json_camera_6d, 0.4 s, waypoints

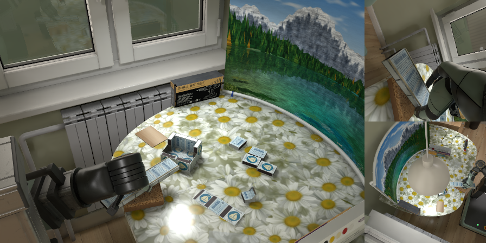R -111 159 897, 40 45 80, -69 -43 59, 30, tips 17 15 124, 15 76 125, 6 45 63, -10 43 56. Camera 1492, -1 -80 -60
{"arm": {"position": [-0.111, 0.159, 0.897], "rotation": [-0.605, 0.785, -0.133, -0.686, -0.429, 0.588], "gripper": 0.030, "thumb": [0.017, 0.015, 0.124], "index": [0.015, 0.076, 0.125], "middle": [0.006, 0.045, 0.063], "ring": [-0.010, 0.043, 0.056]}}

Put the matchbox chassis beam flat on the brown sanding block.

{"arm": {"position": [-0.115, 0.163, 0.898], "rotation": [-0.608, 0.782, -0.137, -0.685, -0.429, 0.589], "gripper": 0.015, "thumb": [0.017, 0.027, 0.122], "index": [0.016, 0.064, 0.123], "middle": [0.006, 0.045, 0.064], "ring": [-0.010, 0.044, 0.056]}}
